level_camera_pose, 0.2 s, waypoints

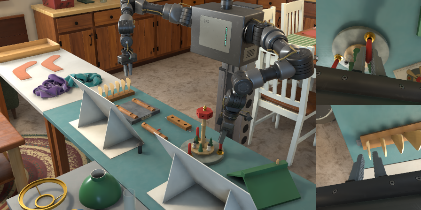R -186 773 1904, 0 100 0, -77 0 -64, 20. L 273 822 1247, -20 98 4, -18 0 -98, 13. Base. Camera 912, 0 46 89, 100 1 0
R454693726500600500423500436020 L568706562480598504482500402013 B500500500

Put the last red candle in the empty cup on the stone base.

L568707562480598504482500402000
